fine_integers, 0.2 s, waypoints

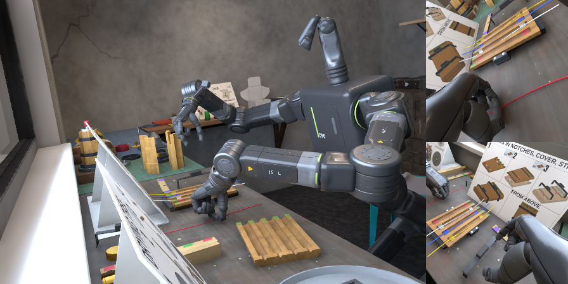R 506 -244 152, -18 38 -91, 90 43 0, 35, tips 15 12 124, 15 81 125, 6 43 74, -10 40 66, -21 39 59. L 560 145 -4, 2 -5 -100, -38 92 -6, 0, tips 18 -39 107, 20 -50 108, 7 -43 71, -10 -40 63, -21 -39 57. Base. Camera 793 1083 390, -26 -95 -18, -95 28 -12
50624,-24360,15170,-14771,-23282,-3280,3491,1522,1217,12406,1526,8087,12537,638,4328,7446,-983,4030,6612,-2127,3870,5930,55979,14469,-378,-6129,30678,-903,0,1788,-3881,10651,1979,-5006,10786,652,-4349,7075,-960,-3992,6290,-2078,-3890,5665,0,0,0

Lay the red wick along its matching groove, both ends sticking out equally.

50604,-24364,15202,-14771,-23288,-3282,3514,1516,1222,12453,1528,8105,12538,640,4330,7457,-990,4041,6652,-2121,3873,5973,55915,14361,783,-6129,30660,-915,0,1770,-4306,10463,2044,-4536,10497,651,-4346,6862,-962,-3996,6063,-2004,-3988,5412,-9,4,2
